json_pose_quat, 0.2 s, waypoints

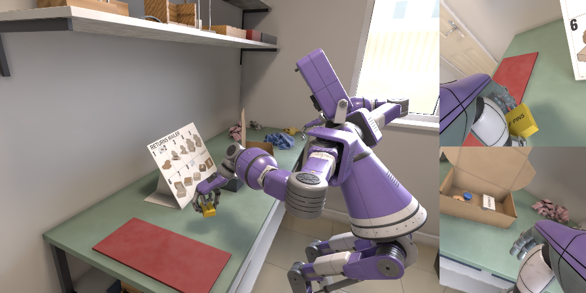R 351 -390 950, 0 1 -100, 100 8 0, 59, tips 15 10 124, 21 84 125, 4 84 125, -12 84 122. L 352 493 901, 0 1 -100, -51 -86 0, 37, tips 15 -20 124, 24 -72 125, 6 -73 125, -10 -43 56. Base. Camera -183 1052 1410, 61 -71 -34, -75 -66 2
{"right": {"position": [0.351, -0.390, 0.950], "rotation": [0.003, -0.679, -0.734, -0.003], "gripper": 0.059, "thumb": [0.015, 0.010, 0.124], "index": [0.021, 0.084, 0.125], "middle": [0.004, 0.084, 0.125], "ring": [-0.012, 0.084, 0.122]}, "left": {"position": [0.352, 0.493, 0.901], "rotation": [0.002, -0.965, 0.264, 0.003], "gripper": 0.037, "thumb": [0.015, -0.020, 0.124], "index": [0.024, -0.072, 0.125], "middle": [0.006, -0.073, 0.125], "ring": [-0.010, -0.043, 0.056]}, "base": [0.000, 0.000, 0.000]}

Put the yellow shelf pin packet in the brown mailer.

{"right": {"gripper": 0.060, "thumb": [0.015, 0.009, 0.124], "middle": [0.004, 0.084, 0.126]}, "left": {"position": [0.364, 0.438, 0.903], "rotation": [-0.008, -0.943, 0.333, 0.008], "gripper": 0.022, "thumb": [0.016, -0.034, 0.122], "index": [0.023, -0.065, 0.124], "middle": [0.006, -0.067, 0.123]}}
